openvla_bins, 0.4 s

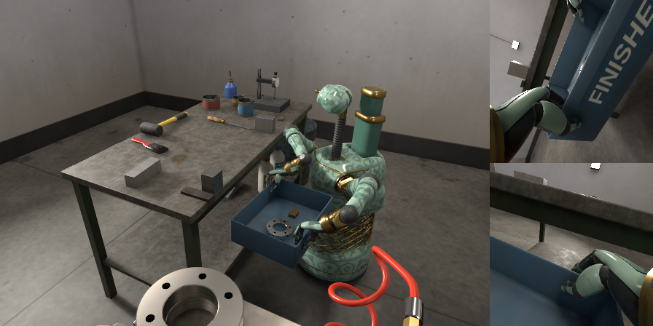R 102 115 1399, -36 93 6, -82 -34 46, 0, tips 13 32 104, 18 43 106, 3 44 106. L 191 277 1101, -32 91 28, 80 41 -43, 0, tips 13 -33 104, 18 -44 105, 3 -44 105. Camera 1352, 0 -88 -48

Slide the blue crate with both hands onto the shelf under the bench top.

128 152 141 128 128 128 0 128 128 128 128 128 128 128 128 128 128 152 142 128 128 128 2 128 128 128 128 128 128 128 128 128
